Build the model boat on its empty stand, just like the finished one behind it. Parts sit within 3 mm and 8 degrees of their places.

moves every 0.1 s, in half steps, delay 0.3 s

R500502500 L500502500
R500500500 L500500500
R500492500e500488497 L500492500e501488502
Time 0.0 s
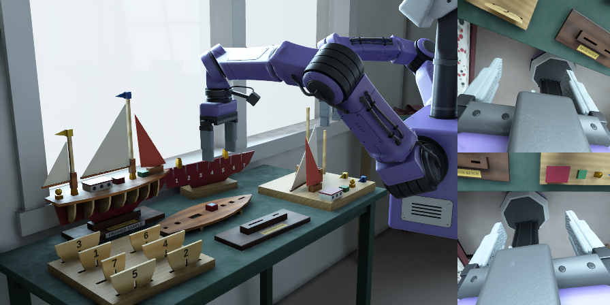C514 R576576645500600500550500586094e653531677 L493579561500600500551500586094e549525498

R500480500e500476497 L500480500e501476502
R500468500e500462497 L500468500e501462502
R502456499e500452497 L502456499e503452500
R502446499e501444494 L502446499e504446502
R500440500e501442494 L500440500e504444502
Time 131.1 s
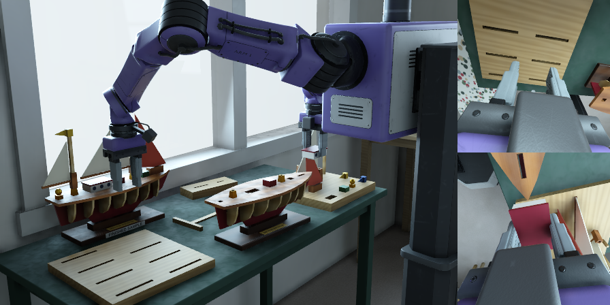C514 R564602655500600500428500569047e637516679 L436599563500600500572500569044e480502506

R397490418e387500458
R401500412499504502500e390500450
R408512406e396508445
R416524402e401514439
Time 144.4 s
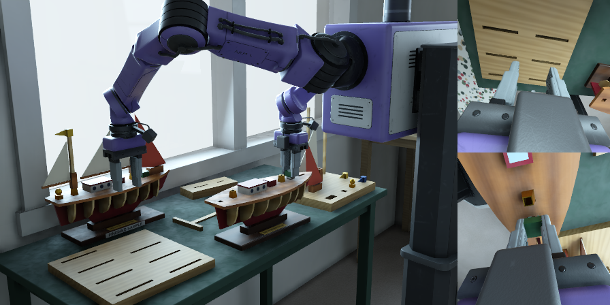C514 R544613633500600499431500572025e607519671 L436599563500600500572500569044e480502506

hold
hold
R500504500500500500517
hold
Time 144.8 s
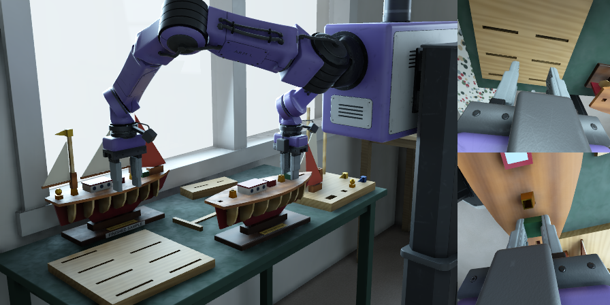C514 R544615633500600500431500572025e607520671 L436599563500600500572500569044e480502506

hold
hold
hold
hold
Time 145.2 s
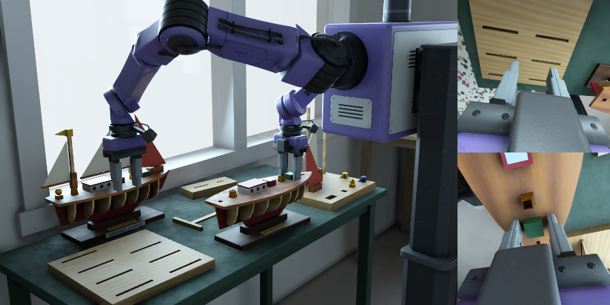C514 R544615633500600500431500572042e606520671 L436599563500600500572500569044e480502506

R500478500
R500454500e512470504
R500434500e515460504
R503436500
R503456500
hold
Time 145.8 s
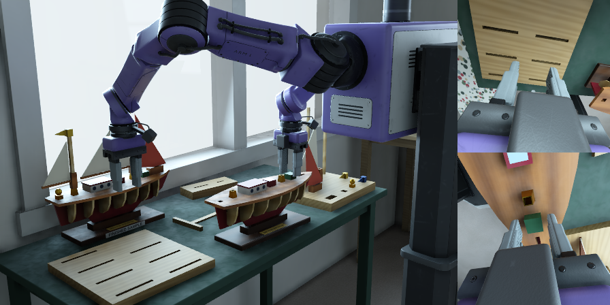C514 R544612633500600500431500572042e607518671 L436599563500600500572500569044e480502506

hold
hold
hold
B499500505
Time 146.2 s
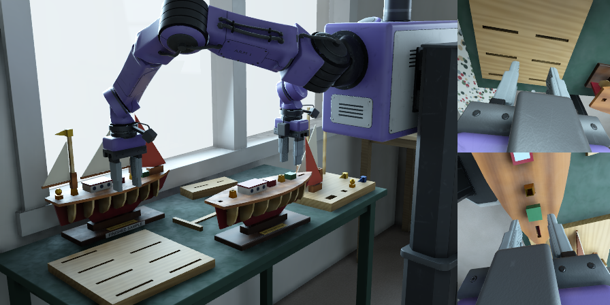C514 R544603633500600500431500572042e609513672 L436599563500600500572500569044e479502506

R500502500 B495500518
R498502499 L500502497 B489500536
L501502493 B485499552
B482499560
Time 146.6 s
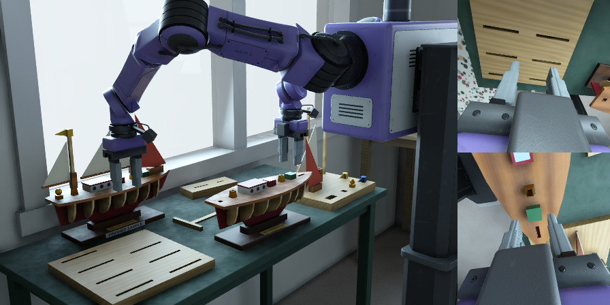C514 R544603632500600500430500572042e609513672 L436599561500600500572500570044e480502506

R501500493 B482499561
L501502499 B483499555
L501500504 B487500544
R500504506 B492500528
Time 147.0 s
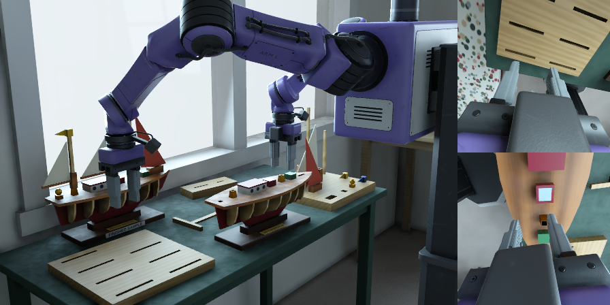C514 R536603617500600500420500560042e596513667 L441599529500600500560500580044e491502485

L498502507
R499504506 L496504508500500500500
hold
hold
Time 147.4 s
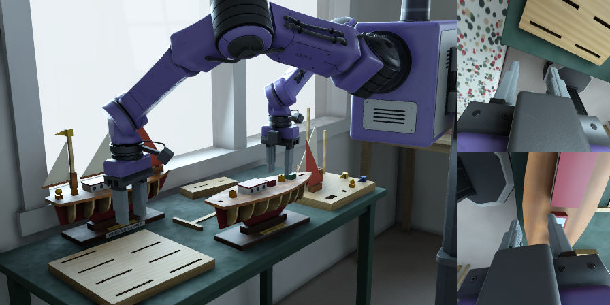C514 R534603606500600500414500551042e585513661 L448599509500600500551500586044e505502466

hold
hold
hold
hold
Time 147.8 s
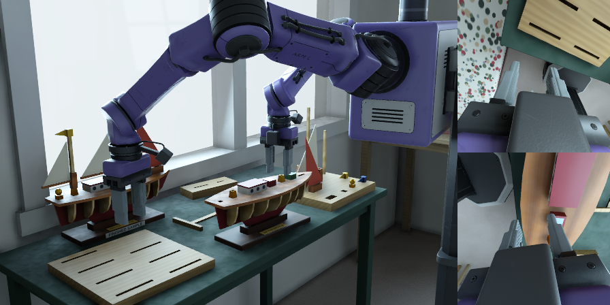C514 R533604606500600499414500551042e585513661 L447599510500600500551500586044e505502466

hold
hold
hold
R519500521
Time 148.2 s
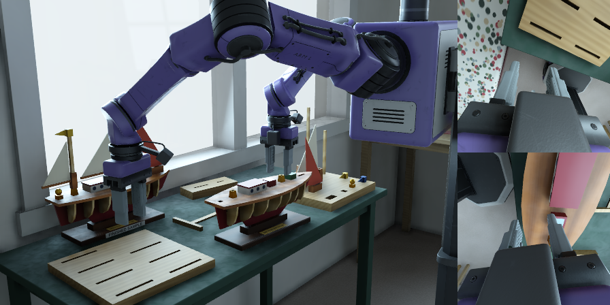C514 R533603606500600500414500551042e585513661 L448599509500600500551500586044e505502466

R537500548
R561500579e584490557
R577502600500496500500e608496566
R587504610500480500500e630502567
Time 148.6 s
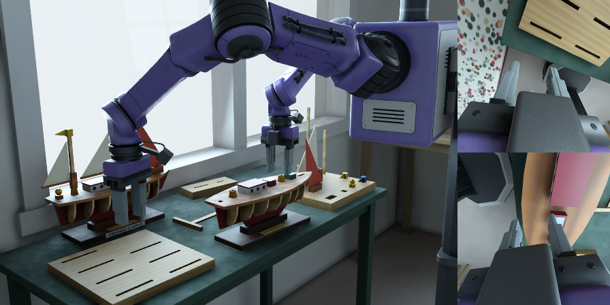C514 R534603606500600500414500551042e586513662 L448599509500600500551500586044e506502466

R589506613500462500500e641508558
R591510612502448499500e644514546
R589512613502444499500e650520534
R591518612502442499500e649528520
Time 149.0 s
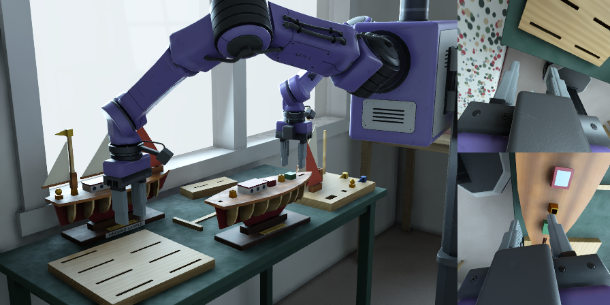C514 R547603624499600499411500546042e602512672 L448599509500600500551500586044e505502466

R592522611502442499500
R594530609502440499500
R593532608502440499500
R593538608502440499500
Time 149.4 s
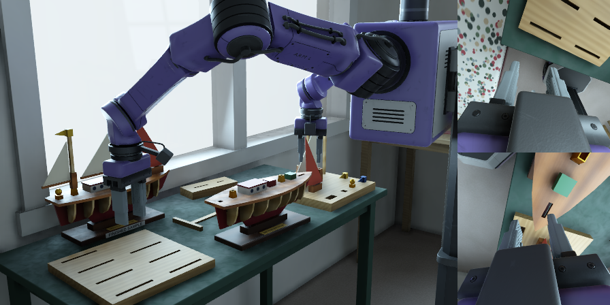C514 R562605643499600499401499515042e627516679 L448599509500600500551500586044e505502466

R592540606502442499500
R593542605502442499500
R594544602502442499500
R594548602502442499500
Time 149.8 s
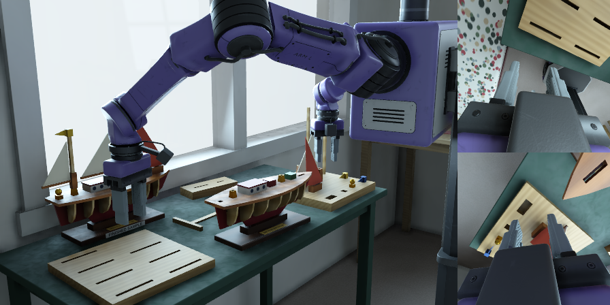C514 R575609658499600499401499485042e650521677 L448599509500600500551500586044e505502466

R591550602502442499500
R583554595502444499500
R572556581502450499500
R550560555502462499500
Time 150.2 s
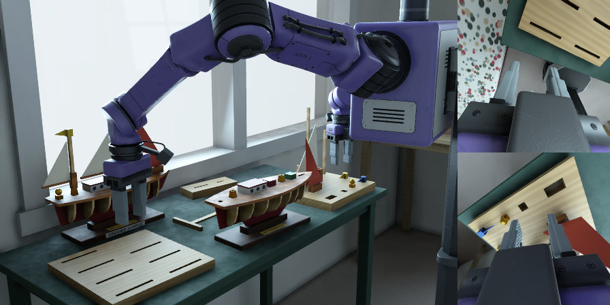C514 R593617678500600499414499450042e667526670 L448599509500600500551500586044e505502466

R528556529501474502500
R511542511
R502522503
hold
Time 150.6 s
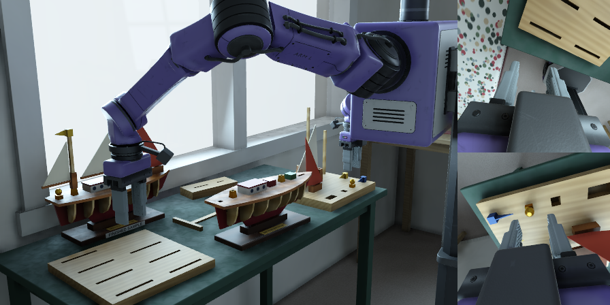C514 R604626691500600500430500428042e672528667 L448599509500600500551500586044e505502466

hold
hold
R498516501
R498530501
R498548501
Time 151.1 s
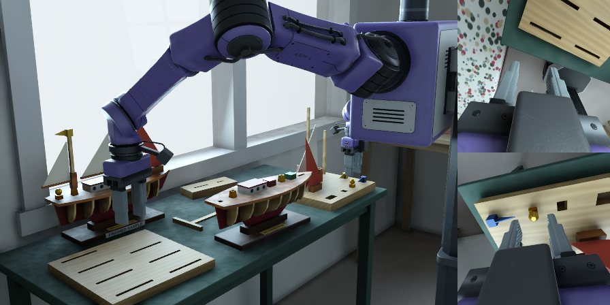C514 R605630691499600500433500426042e670528668 L448599509500600500551500586044e505502466

R500556500
R500554500
R500542500
R500526500
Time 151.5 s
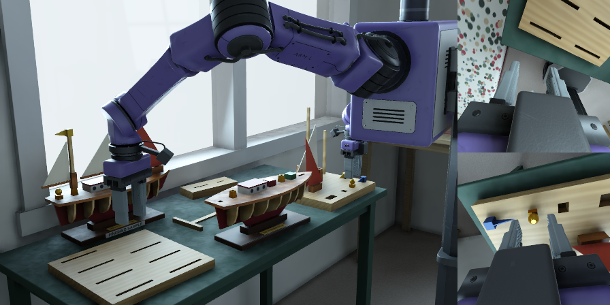C514 R605633691499600500433500426042e667527670 L448599509500600500551500586044e505502466

hold
hold
R498502501500500500460
R498502501500500500460
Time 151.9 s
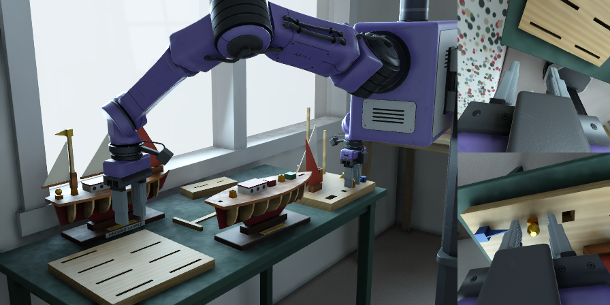C514 R605641691500600500433500426042e660527673 L448599509500600500551500586044e505502466

R498502501500500500462
hold
hold
hold
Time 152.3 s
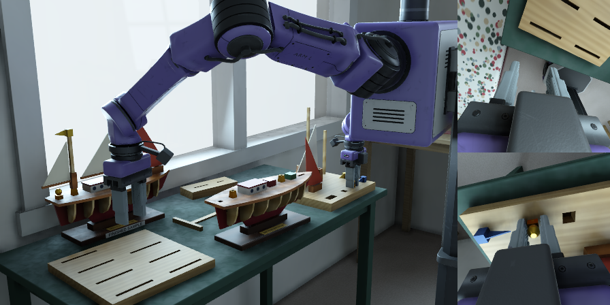C514 R605641691500600500433500426022e660527673 L448599509500600500551500586044e505502466

R500488500
R499470498
R494448492
R484434482
R469418466
R454404450
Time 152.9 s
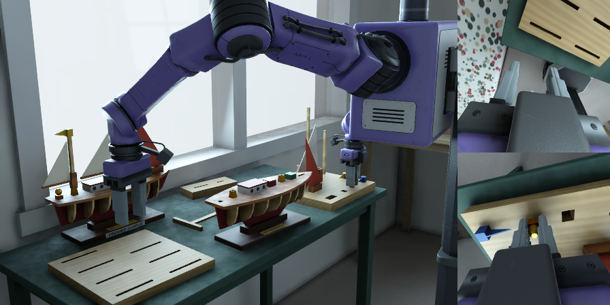C514 R605640691499600500433500426017e662527672 L448599509500600500551500586044e505502466

R437402435
R427410425
R418428416
R411444410
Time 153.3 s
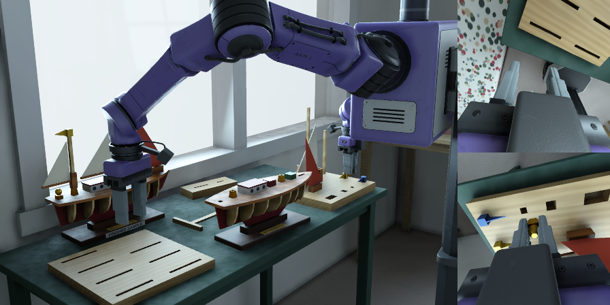C514 R600626687499600500433500426017e669528668 L448599509500600500551500586044e505502466

R405458406499502498500
R401466404e394464543
R400472403e382464537
R399478401498502501500e375468528
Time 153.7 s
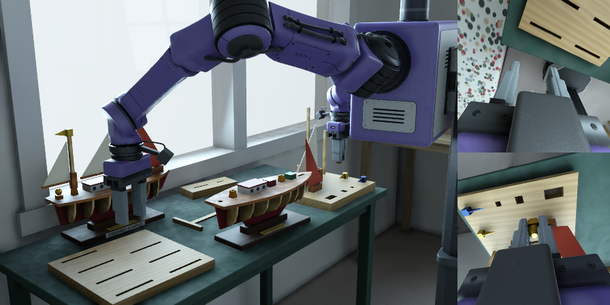C514 R588612674500600501433500426017e665525671 L448599509500600500551500586044e505502466

R399480401e361466516
R397484402e361468506
R397486402500502500500e353472492
R397488402e357476481
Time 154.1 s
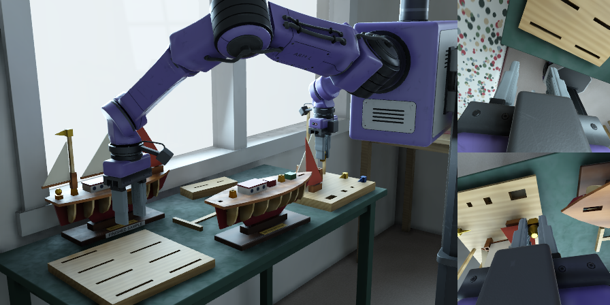C514 R571607657500600500432501426017e645519678 L448599509500600500551500586044e505502466

R396492401498504501500e360480469
R396492401e367486458
R395492402e371488447
R396494404500502503500e377492438
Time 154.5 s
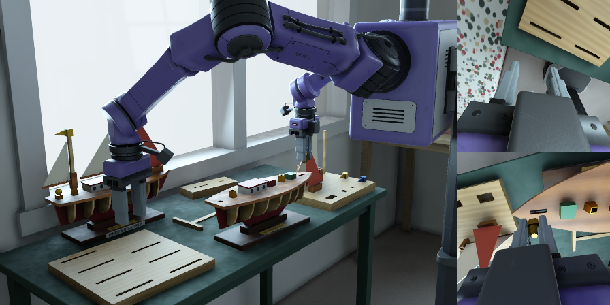C514 R556604643501600501432501427017e620514678 L448599509500600500551500586044e505502466

R396494404e384500430
R395496402500502503500e392508424
R395496402e398510417
R395498402498502501500e406514411
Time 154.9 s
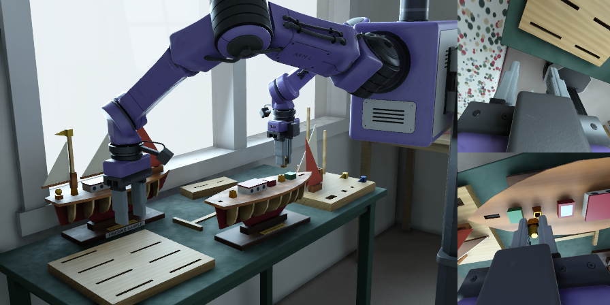C514 R536602624501600500430501428017e597513669 L448599509500600500551500586044e505502466

R396498404e414516405
R396500404500504503500e422522398
R396504404e428528389
R398510407e433536380
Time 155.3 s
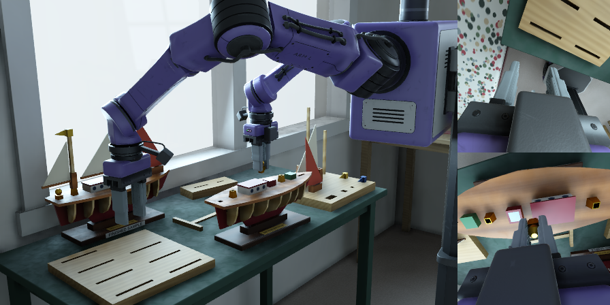C514 R519601608500600500430501429017e579515656 L448599509500600500551500586044e505502466

R409520418500502503500e450542385 Le502496499
R428532436e462548401
R454546463e480542432
R476554485e492534460
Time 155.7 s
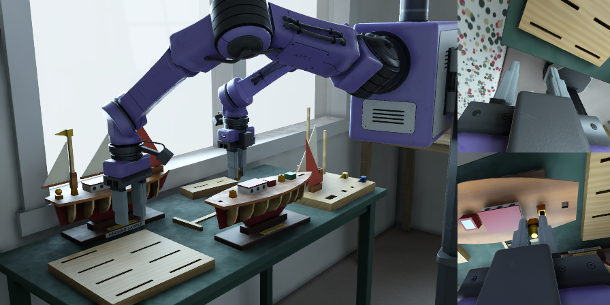C514 R504602593500600500429501430017e566520637 L448599509500600500551500586044e506502466

R491542502e495524484
Re498510497
hold
hold
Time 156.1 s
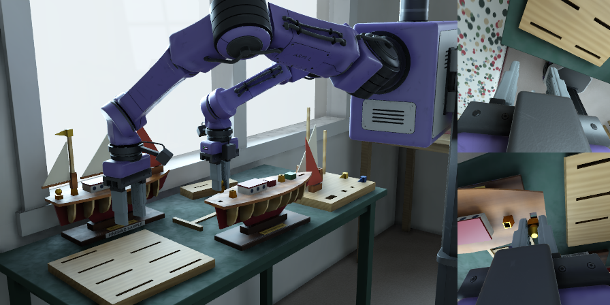C514 R492608582500600500428500430017e561528623 L448599509500600500551500586044e506502466

R500502500
hold
R501504502
R501508504
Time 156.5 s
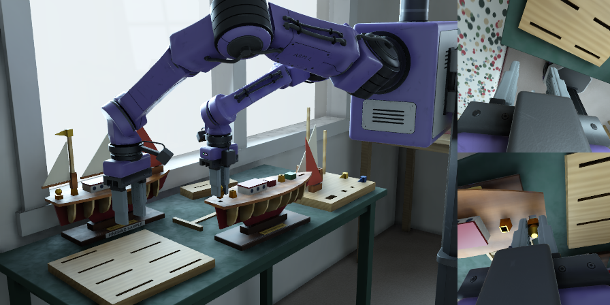C514 R492611583499600500428500430017e561529623 L448599509500600500551500586044e506502466

R501512504
R500512503
R500514500
R500514500
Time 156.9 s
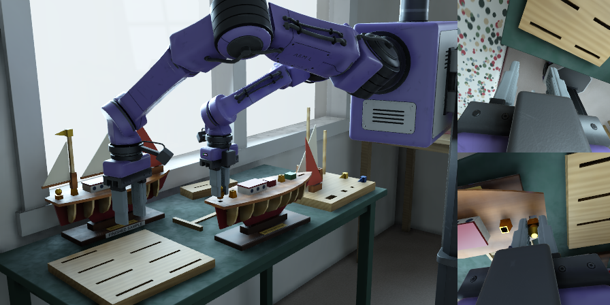C514 R492611583499600500428500430017e561530623 L448599509500600500551500586044e506502466

R500516500
R500514500
R500512500
hold
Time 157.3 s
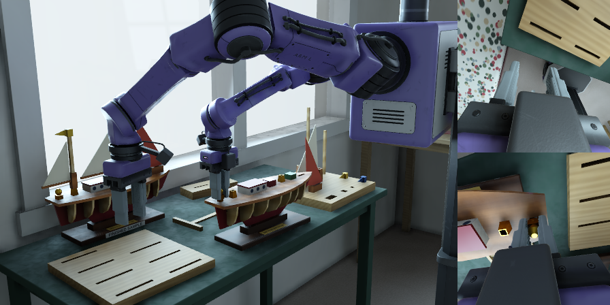C514 R492613583499600500428500430017e561531622 L448599509500600500551500586044e506502466

hold
hold
R501504502500502500517
hold
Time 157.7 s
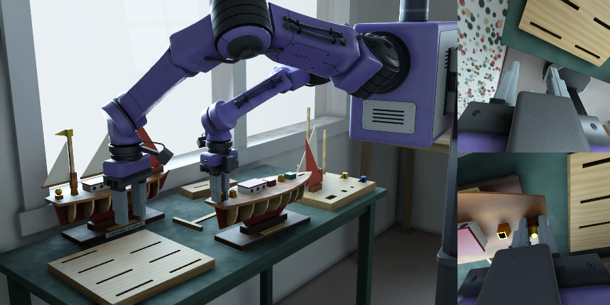C514 R492615583499600500428500430017e561532622 L448599509500600500551500586044e506502466

hold
R500502500
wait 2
R500490500
R500478500
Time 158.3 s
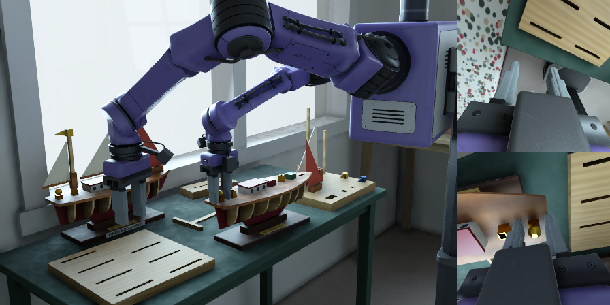C514 R492615583499600500428500431034e561532622 L448599509500600500551500586044e506502466

R498462501
R501454502500498500496
R511452511
R524452527e509458548
R543450556502504499500e526452581
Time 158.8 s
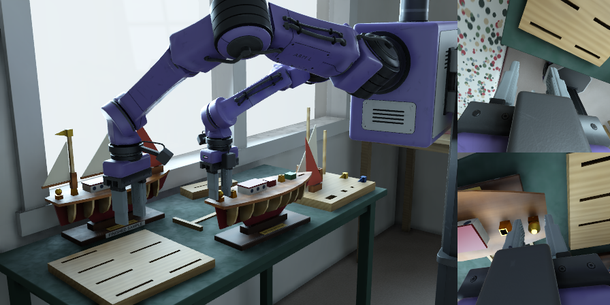C514 R492612583499600500428500431034e561530623 L448599509500600500551500586044e506502466

R560450578502508499500
R573454598504526502500
R581464609505542504500
R585472611509556505500e573426595
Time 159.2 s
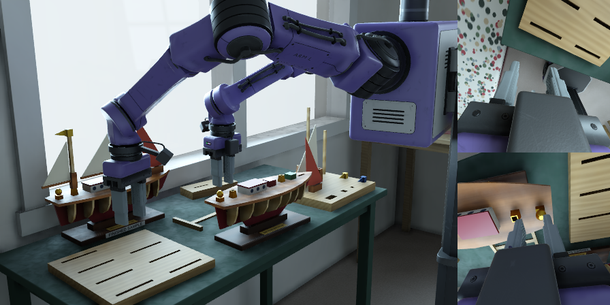C514 R494605586499600500428500430030e563523630 L448599509500600500551500586044e506502466

R586478613509562505500e577432584
R586482613511564504500e579440573
R587486617511564501500e579446563
R589488616513564500500e580448555
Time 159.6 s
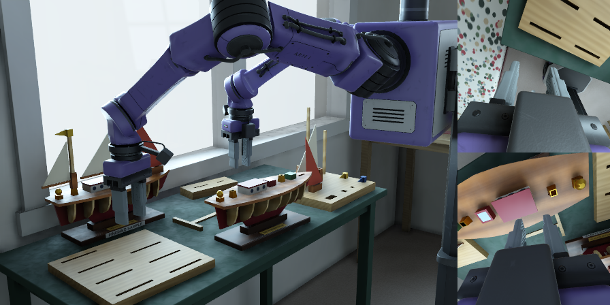C514 R506597602497600503418499443030e573511647 L448599509500600500551500586044e505502466

R589490616513564500500e582452548
R589490616513564500500e583456542
R589492616513564497500e585460538
R590492617512564496500e584468534
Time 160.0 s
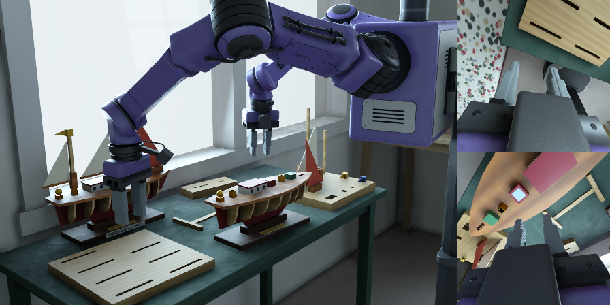C514 R522593623497599511402499480030e586502659 L448599509500600500551500586044e505502466

R592494616512564496500e582472528
R592494616512566496500e582476525
R592492613512566493500e579480520
R592492613511564491500e576486517
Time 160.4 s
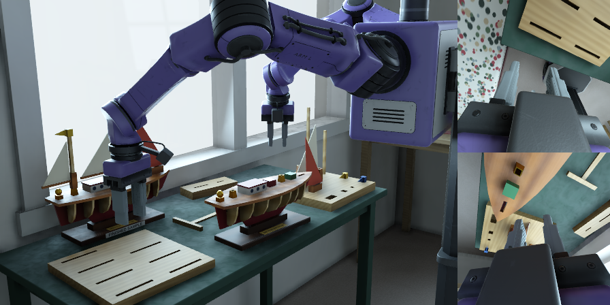C514 R537591642502598518401499516030e600496666 L448599509500600500551500586044e505502466

R588492609511560491500e574490514
R575496594508544494500e565498513
R558500572e556502510
R535504546e536504508
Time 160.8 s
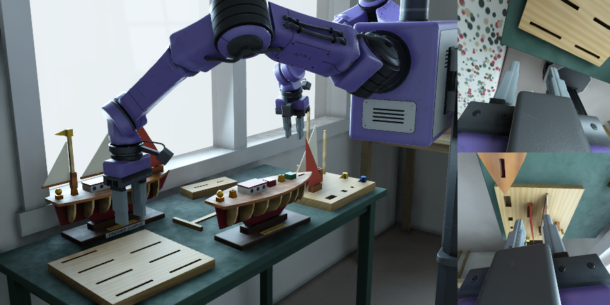C514 R552589661512597521414500551030e614493671 L448599509500600500551500586044e505502466

R517504522e520500503
Re504498499
hold
hold
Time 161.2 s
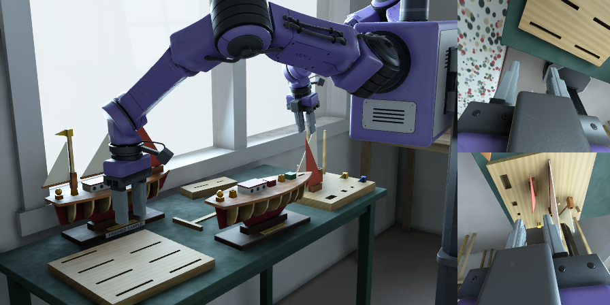C514 R562588674519596521425500566030e624494673 L448599509500600500551500586044e505502466

hold
R501518502
R500536500
R500560500
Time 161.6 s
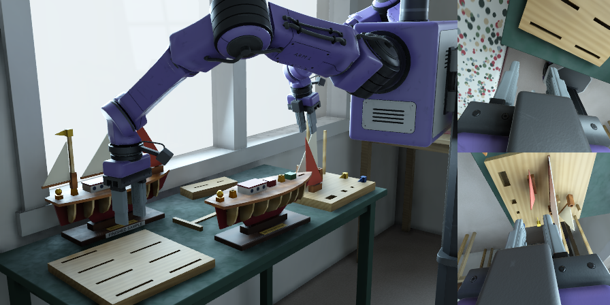C514 R563589675519596522425500567030e624494673 L448599509500600500551500586044e505502466

R500572500e475528507
R500570500e478530507
R500556500e485526507
R500534500
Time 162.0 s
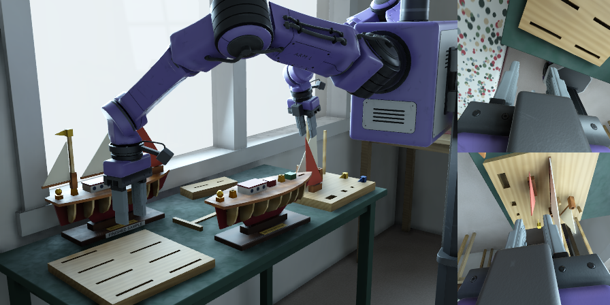C514 R563593675519596522425500567030e622495673 L448599509500600500551500586044e506502466

hold
hold
R499502498500500500470
hold
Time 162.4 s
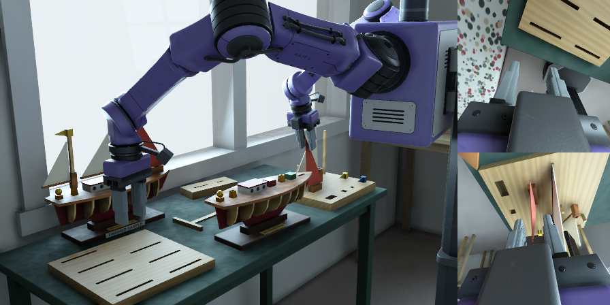C514 R563603675520596522426500567030e618500674 L448599509500600500551500586044e506502466

R500502500
hold
hold
hold
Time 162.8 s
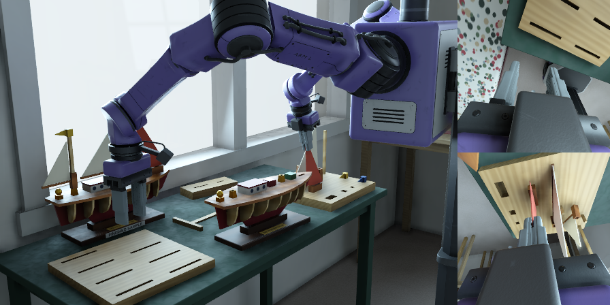C514 R563603675519596522425500567001e618501674 L448599509500600500551500586044e505502466

R500486500
R500470500
R500446500
R499428498
R492410486500502500500e527456486
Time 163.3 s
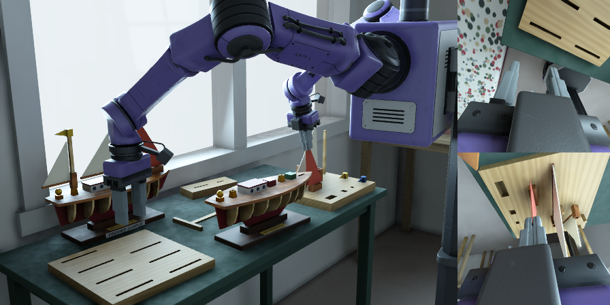C514 R563602675519596522425500567001e618500674 L448599509500600500551500586044e505502466

R484402472e518450481
R471402452500504500500e495446474
R459410433e473442465
R451424414502504499500e454442460
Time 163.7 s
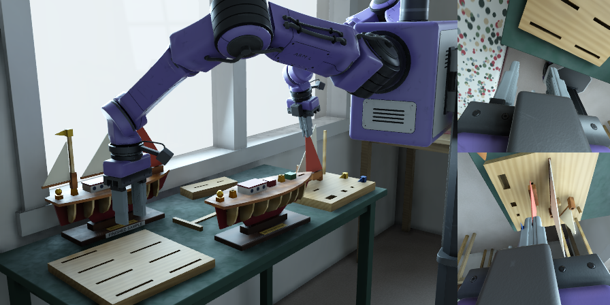C514 R563592675519596522426500567001e622495673 L448599509500600500551500586044e505502466

R447442402500506500500e442448454
R449464391500506500500e432456451
R451482387500506500500e427466450
R456498383499506498500
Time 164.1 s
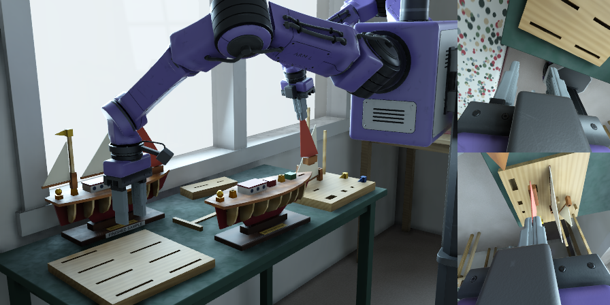C514 R556574663520596522427499568001e620486668 L448599509500600500551500586044e505502466

R459510388
R468516406
R478516431498502501500
R488512461
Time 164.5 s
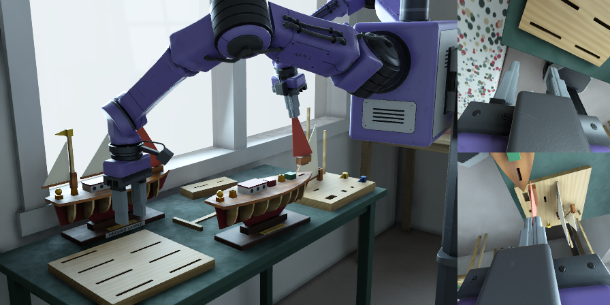C514 R548571644521595521430499571001e607480660 L448599509500600500551500586044e505502466

hold
hold
hold
hold
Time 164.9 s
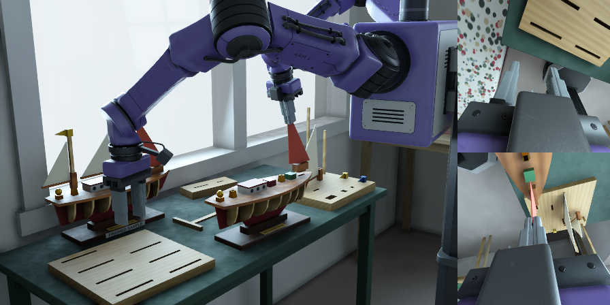C514 R544573633521596521430500572001e598478653 L448599509500600500551500586044e505502466

hold
R500506500
R501510502
R501512502
